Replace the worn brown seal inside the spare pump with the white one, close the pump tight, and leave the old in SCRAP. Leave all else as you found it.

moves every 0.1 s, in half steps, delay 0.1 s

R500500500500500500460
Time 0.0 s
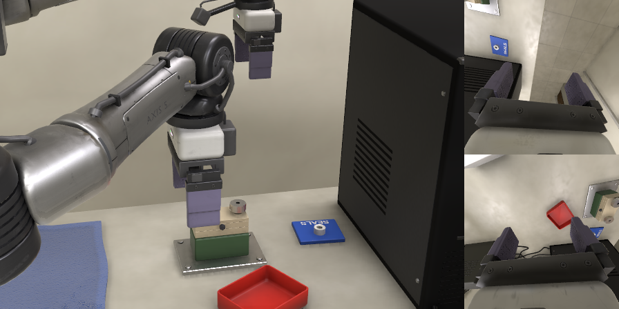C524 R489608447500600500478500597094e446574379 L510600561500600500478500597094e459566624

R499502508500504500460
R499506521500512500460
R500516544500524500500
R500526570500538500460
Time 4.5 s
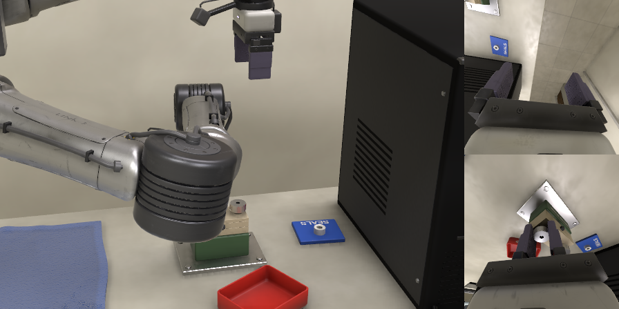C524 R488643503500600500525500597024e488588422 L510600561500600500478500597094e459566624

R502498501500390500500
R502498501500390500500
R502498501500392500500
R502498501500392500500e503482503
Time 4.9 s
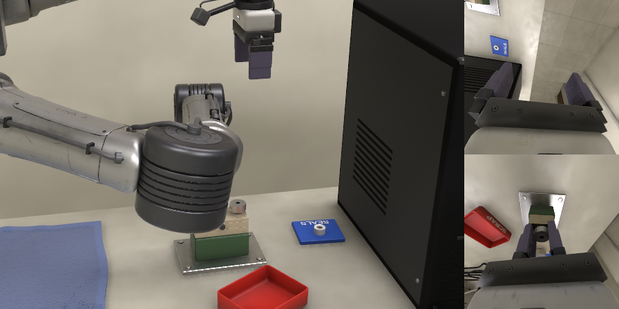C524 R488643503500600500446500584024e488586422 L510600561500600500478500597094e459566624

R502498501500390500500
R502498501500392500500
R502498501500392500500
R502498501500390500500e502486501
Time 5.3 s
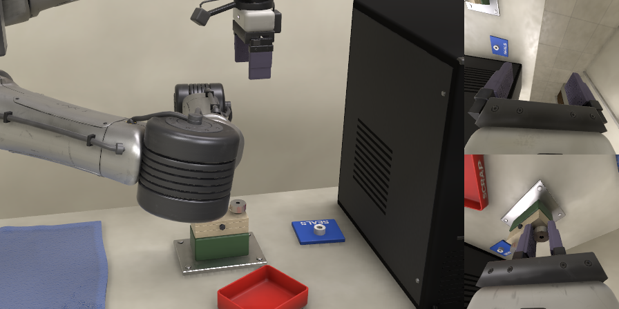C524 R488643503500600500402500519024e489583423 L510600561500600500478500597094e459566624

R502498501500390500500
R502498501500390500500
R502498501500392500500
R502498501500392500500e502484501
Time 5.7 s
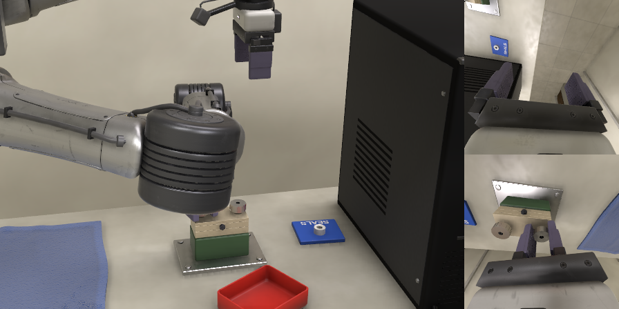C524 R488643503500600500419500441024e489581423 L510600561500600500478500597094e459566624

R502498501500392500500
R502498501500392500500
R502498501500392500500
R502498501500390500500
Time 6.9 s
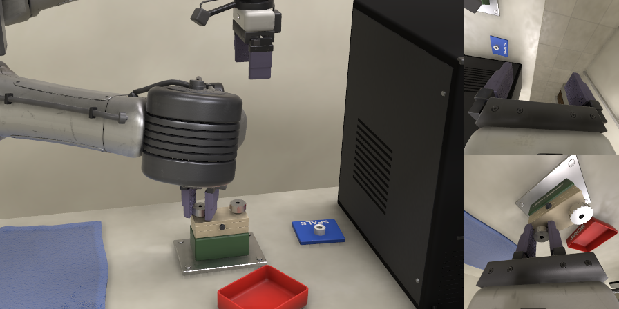C524 R488643503500600500598500479024e490575425 L510600561500600500478500597094e459566624

R500500500500590500500
R498500499500608500500
R500500500500610500500e501506498
R501502498500610500500
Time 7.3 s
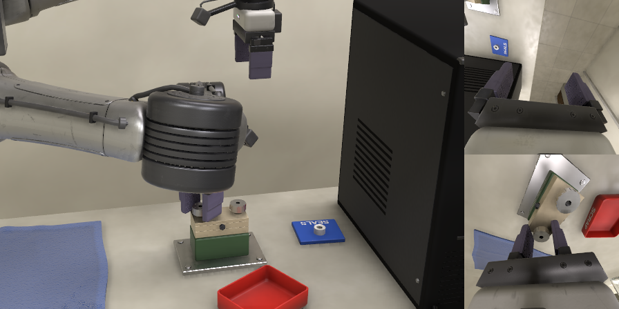C524 R489642504500600500573500431034e490577424 L510600561500600500478500597094e459566624

R500500500500612500500
R500500500500610500500
R500500500500610500500e499508502
R500500500500610500500
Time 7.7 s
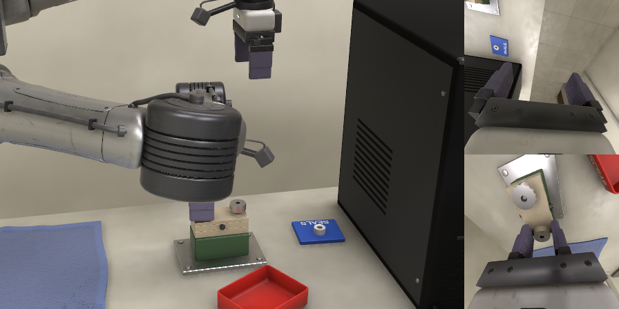C524 R489643504500600500498500400034e489579424 L510600561500600500478500597094e459566624

R500500500500610500500
R500500500500610500500e499508497
R500500500500610500500
R500500500500610500500
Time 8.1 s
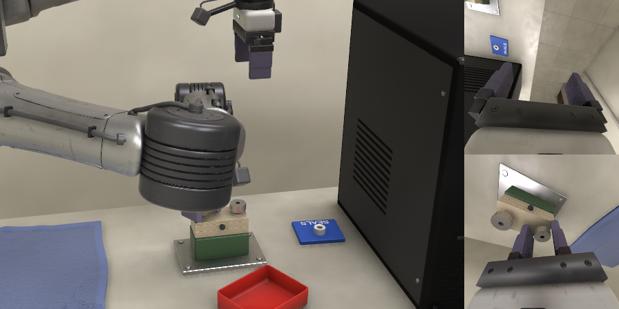C524 R489643504500600500425500434034e489581423 L510600561500600500478500597094e459566624

R500500500500612500500e499510497
R500500500500612500500
R500500500500610500500
R500500500500610500500e499508497
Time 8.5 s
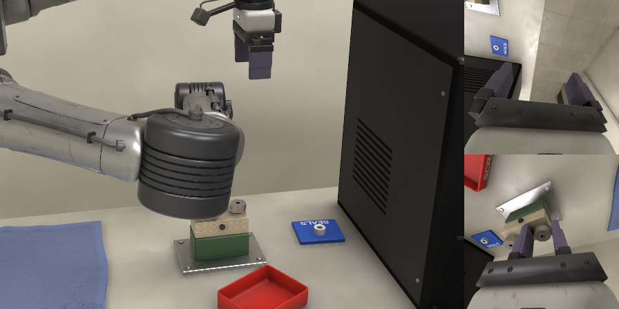C524 R489643504500600500401500511034e489583423 L510600561500600500478500597094e459566624

R500500500500610500500
R500500500500610500500
R500500500500610500500e499508497
R500500500500610500500
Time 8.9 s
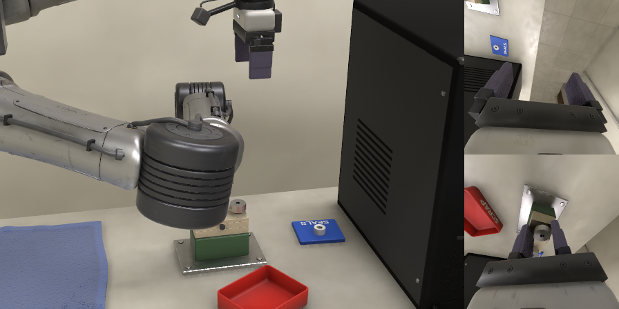C524 R489643503500600500441500581034e488586423 L510600561500600500478500597094e459566624

R500500500500610500500
R500500500500610500500e498512499
R500500500500612500487
R500500500500610500500e498510499
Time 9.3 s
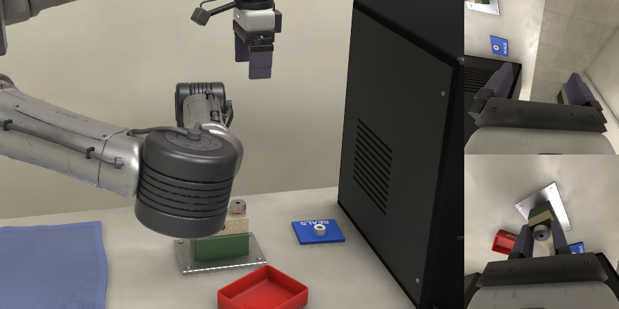C524 R489643503500600500519500598034e488588422 L510600561500600500478500597094e459566624

R500502500500602500500
R500500500500564500500
R501500503500524500494
hold
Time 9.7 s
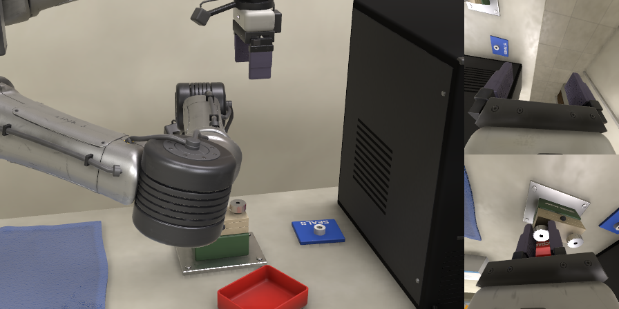C524 R489643503500600499577501564024e488590422 L510600561500600500478500597094e459566624

hold
hold
hold
R501500503503452499500
R501500503503404499500e502484501
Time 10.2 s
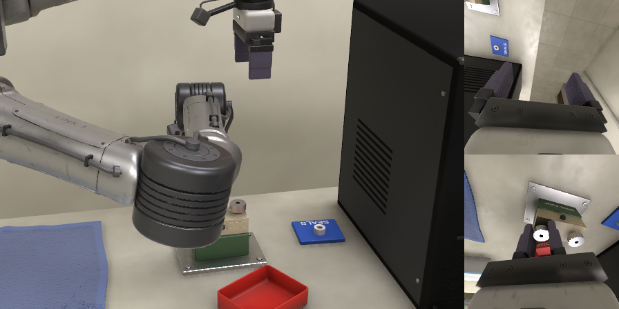C524 R489643503500600500576500565024e488590422 L510600561500600500478500597094e459566624

R501500503500388500500
R499500502500388500500
R499500502500390500500
R500500500500390500500e503484499
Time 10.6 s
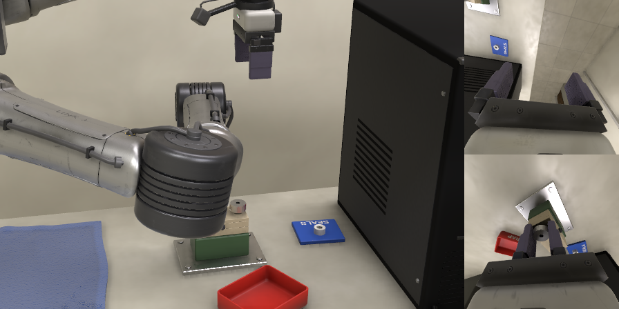C524 R489643503500600500504500600024e488587422 L510600561500600500478500597094e459566624

R500500500500388500500
R500500500500388500500
R500500500500388500500
R501500498500388500500e502484501
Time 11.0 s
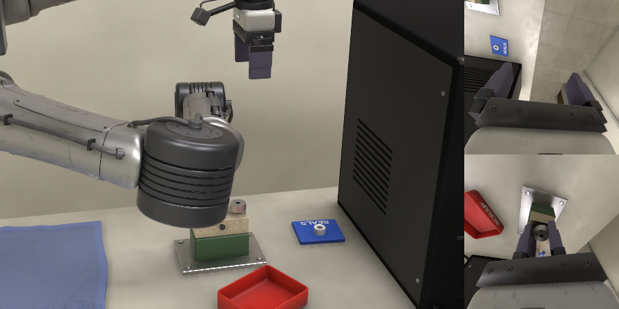C524 R489643504500600500429500570024e489585423 L510600561500600500478500597094e459566624

R501500498500390500500
R501500498500390500500
R501500498500388500500
R503500497500388500500e501486498
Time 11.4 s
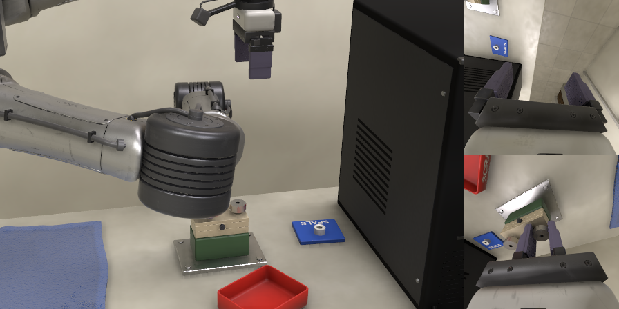C524 R488643504500600500400500494024e489582423 L510600561500600500478500597094e459566624

R503500497500388500500
R503500497500388500500
R505500497500390500500
R505500497500390500500e501486503
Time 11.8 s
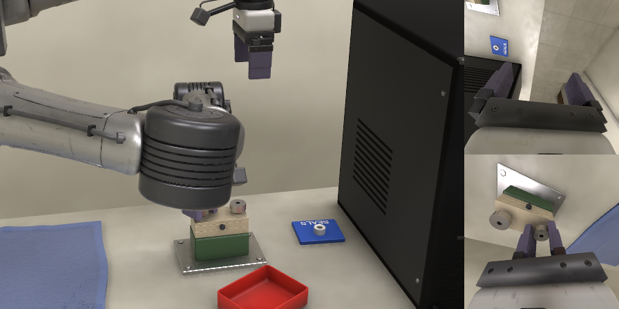C524 R488642504500600500438500422024e489580423 L510600561500600500478500597094e459566624

R504502499500390500500
R504502499501390498500
R506502500501388498500
R506502500501388498500e501490503
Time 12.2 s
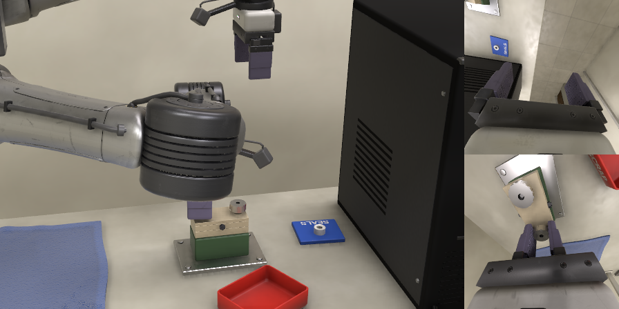C524 R488642503500600500516500401024e489578424 L510600561500600500478500597094e459566624

R506502502501390498500
R506502502501390498500
R506502502501390498500
R506502502500396500510e501490503
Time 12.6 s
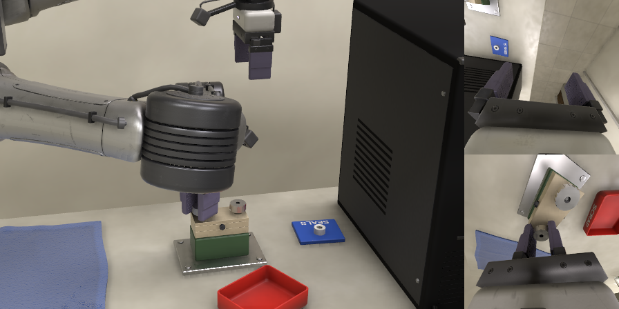C524 R488642503500600500584500445024e490576424 L510600561500600500478500597094e459566624

R503502503500438500500
R503502503503490499500
R503502503503548499500
R503502503500590500500
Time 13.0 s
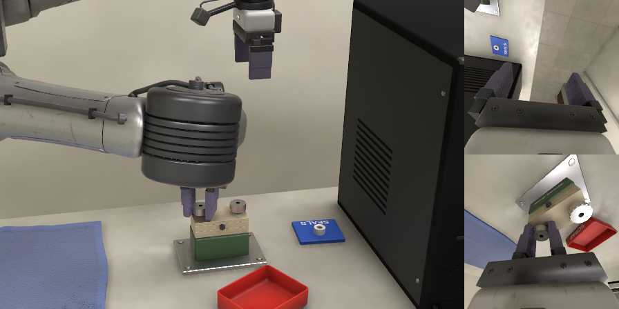C524 R489642503500600500596500473029e490575424 L510600561500600500478500597094e459566624

R500500500500608500500e500506500
R500500500500610500500
R500500500500610500500
R500500500500610500500e499510497
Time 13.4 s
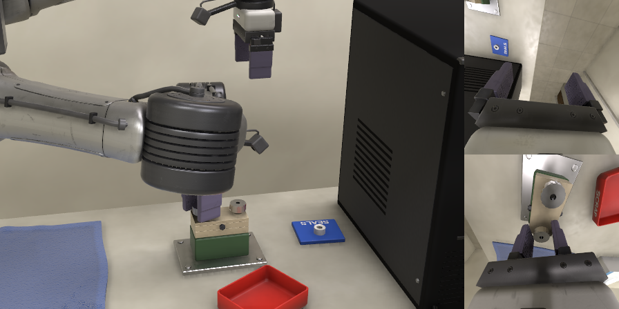C524 R489643504500600500549500413034e490577424 L510600561500600500478500597094e459566624

R500500500500612500500
R500500500500610500500
R500500500500610500500e499508502
R500500500500610500500
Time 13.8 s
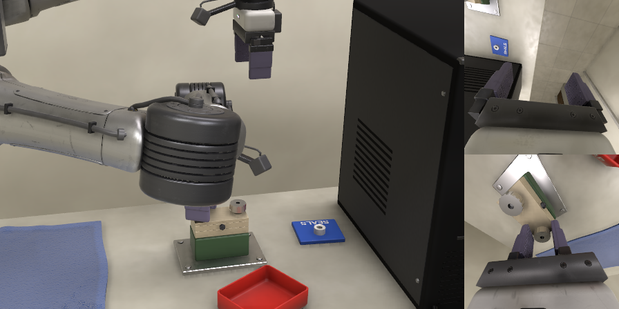C524 R489643504500600500468500405034e489579423 L510600561500600500478500597094e459566624

R500500500500610500500
R500500500500612500500e499508497
R500500500500612500500
R500500500500610500500
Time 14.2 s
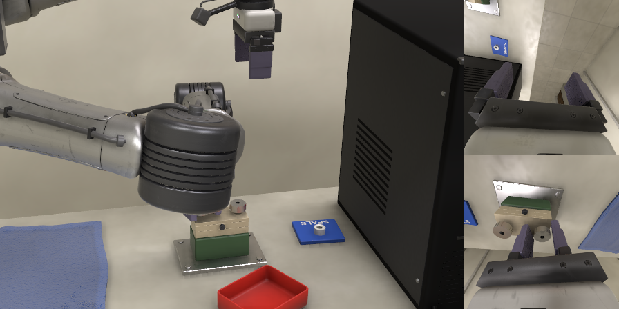C524 R489642504500600500408501460034e489581423 L510600561500600500478500597094e459566624

R500502500499610502500e500506500
R500500500500610500500
R500498500500610500500
R500500500500610500500
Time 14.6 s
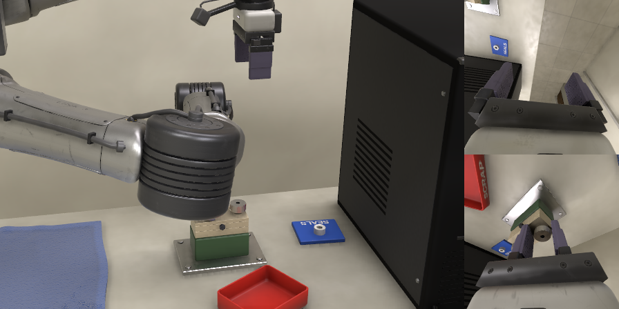C524 R489643504500600500408500540034e489583423 L510600561500600500478500597094e459566624

R500502500500610500500
R500500500500610500500e499508497
R500500500500610500500
R500500500500610500500
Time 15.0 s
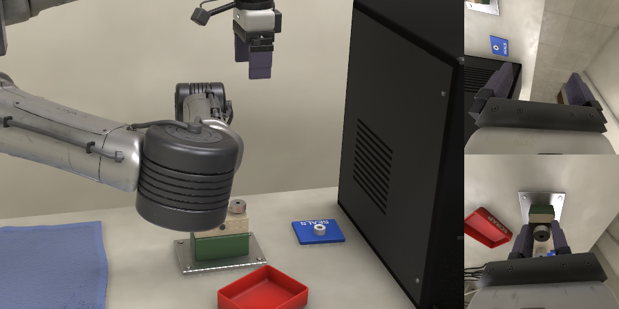C524 R489643504500600500468500595034e488586422 L510600561500600500478500597094e459566624

R500500500500610500500e498510499
R500500500500610500486
R500500500500610500500
R500500500500604500500e498510499
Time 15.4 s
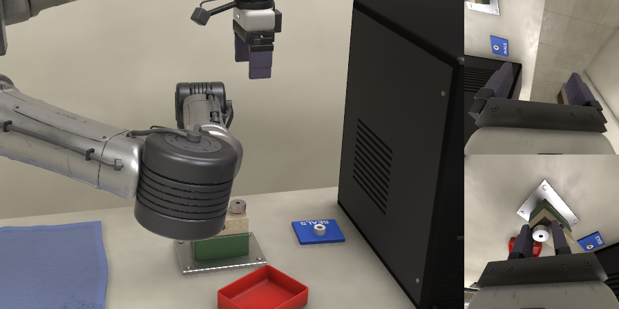C524 R489642504500600500548500588034e488588422 L510600561500600500478500597094e459566624

R500500500500566500500
R500500500
hold
hold
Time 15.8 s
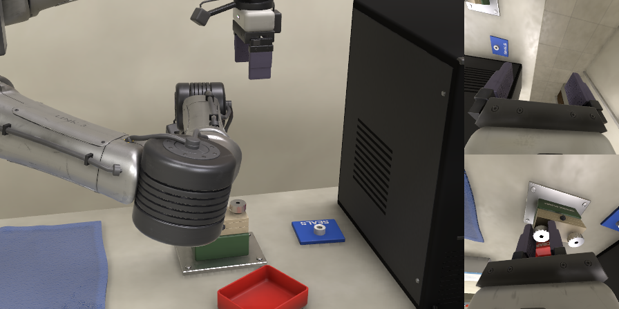C524 R489643503500600500578500563024e488589422 L510600561500600500478500597094e459566624

R501500503501500498494
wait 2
R501500503502452501500
R501500503502406501500
R502500501500388500500e503486499
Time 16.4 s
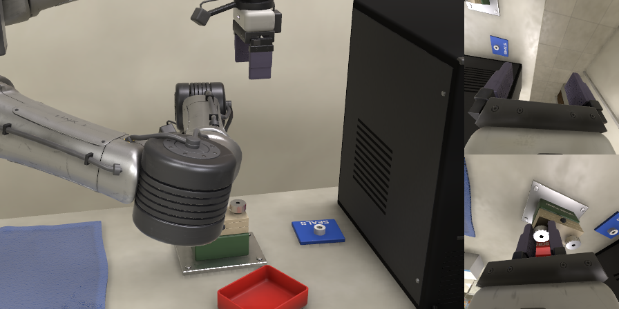C524 R489643503500600500562500579024e488589422 L510600561500600500478500597094e459566624

R502500501501388498500
R502500501501388498500
R500500500500388500500e503482503
R500500500500388500500
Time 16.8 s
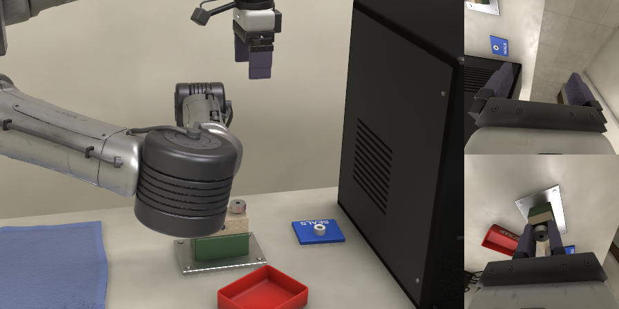C524 R489643504500600500483500598024e488587422 L510600561500600500478500597094e459566624

R500500500500390500500
R500500500500390500500
R501500498500388500500
R501500498500388500500e502484501
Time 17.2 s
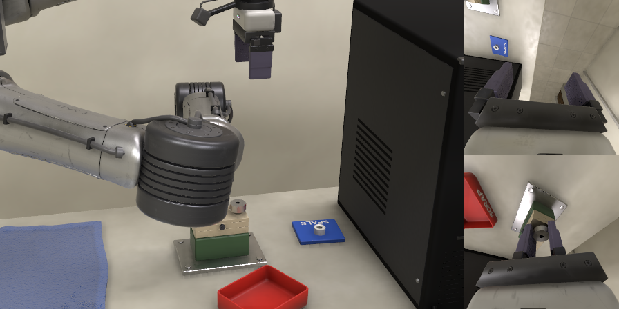C524 R489643504500600500415500553024e489584423 L510600561500600500478500597094e459566624

R503500499500390500500
R503500499500390500500
R503500499500388500500
R503500499501388498500e501486503
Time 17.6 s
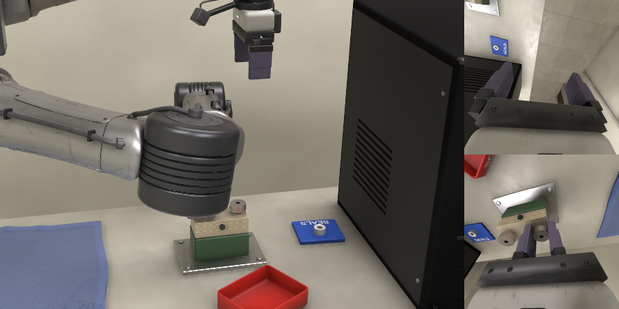C524 R488642504500600500404500473024e489582423 L510600561500600500478500597094e459566624

R503500499501390498500
R504500499500390500500
R504500499500390500500
R504502499501390498500e501488503
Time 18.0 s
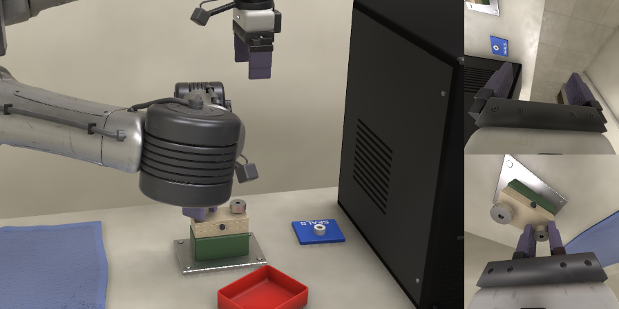C524 R488642504500600500455500411024e489580424 L510600561500600500478500597094e459566624

R504502499501388498500
R504502499501388498500
R504502499501388498500
R504502501500390500500e503490503
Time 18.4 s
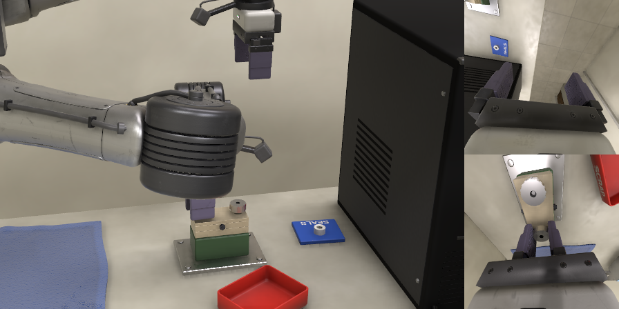C524 R488642503500600500536500407024e489578424 L510600561500600500478500597094e459566624

R504502501500390500500
R504502501503390499500
R504502501503398499510e499492502
R504502501500438500500
